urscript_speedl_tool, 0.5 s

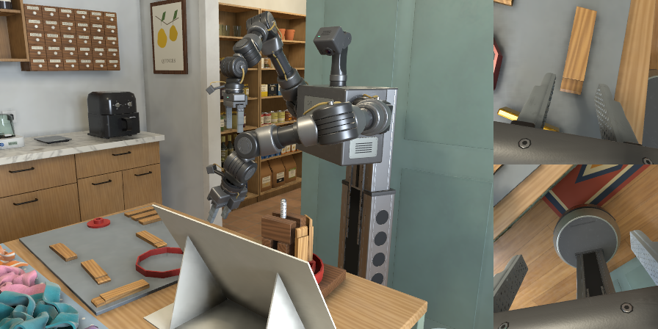R -45 209 1502, 0 100 0, -35 0 94, 110. L -91 453 1245, -35 86 38, 73 0 68, 43. Base. Camera 563, 0 22 97, 100 0 0

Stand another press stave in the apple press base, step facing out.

speedl(in_tool([0.000, 0.000, 0.000, 0.00, 0.00, 0.00]), a=5) # right
rq_move(0) # right
speedl(in_tool([0.010, 0.003, 0.051, 0.02, -0.02, -0.01]), a=5) # left
rq_move(156) # left
set_base([0.000, 0.000, 0.000])
